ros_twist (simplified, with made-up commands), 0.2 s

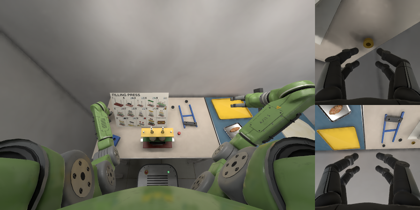R 443 -459 1201, 50 0 -87, 0 100 0, 41, tips 19 -28 147, 18 29 147, -18 28 147, -18 -29 147. L 531 440 898, 30 30 -90, -70 71 0, 42, tips 19 29 147, 18 -29 147, -18 -28 146, -18 29 146. Base. Camera 104 -1 1683, 56 0 -83, -1 -100 0

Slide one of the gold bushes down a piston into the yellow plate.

right_twist: {linear: {x: 0.000, y: 0.000, z: 0.000}, angular: {x: 0.00, y: 0.00, z: 0.00}}
right_gripper: {position: 0.042}
right_thumb: {thumb_x: 0.000, thumb_y: 0.000, thumb_z: 0.000}
right_index: {index_x: 0.000, index_y: 0.000, index_z: 0.000}
right_middle: {middle_x: 0.000, middle_y: 0.000, middle_z: 0.000}
right_ring: {ring_x: 0.000, ring_y: 0.000, ring_z: 0.000}
left_twist: {linear: {x: 0.006, y: -0.001, z: -0.006}, angular: {x: 0.00, y: 0.00, z: 0.00}}
left_gripper: {position: 0.042}
left_thumb: {thumb_x: 0.000, thumb_y: 0.000, thumb_z: 0.000}
left_index: {index_x: 0.000, index_y: 0.000, index_z: 0.000}
left_middle: {middle_x: 0.000, middle_y: 0.000, middle_z: 0.000}
left_ring: {ring_x: 0.000, ring_y: 0.000, ring_z: 0.000}
cmd_vel: {linear: {x: 0.000, y: 0.000}, angular: {z: 0.00}}
